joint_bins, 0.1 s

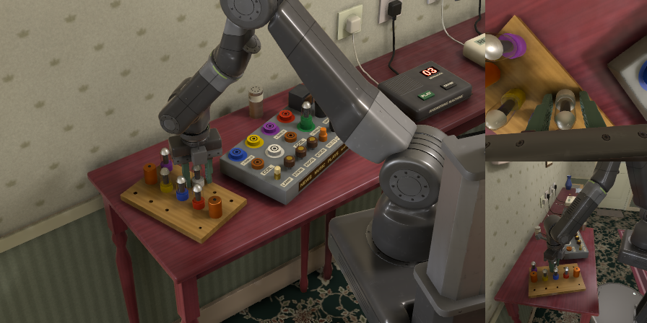R joints -49 54 88 0 38 49, 439 339 831, 0 0 -100, 0 -100 0, 38. Torso joints 494. Camera -954 607 2025, 75 -20 -63, -28 -96 -3

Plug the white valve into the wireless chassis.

128 128 128 128 128 128 40 128
